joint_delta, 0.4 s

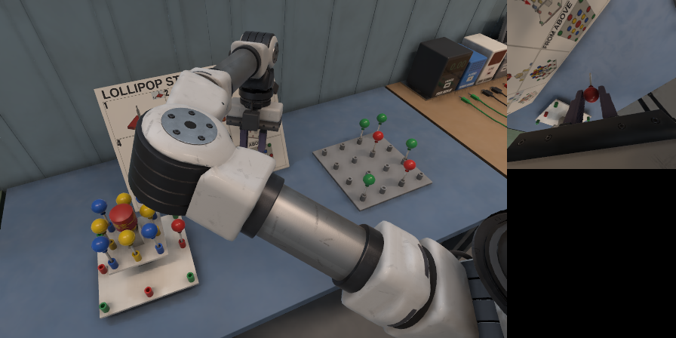R joints -38 110 98 97 69 95 -6, 719 -52 145, -16 21 -96, -77 -64 -1, 26. Torso joints 612. Base. Camera 299 259 636, 56 -42 -72, -61 -79 -2

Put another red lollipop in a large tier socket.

R409495515427529509608497 B500500500
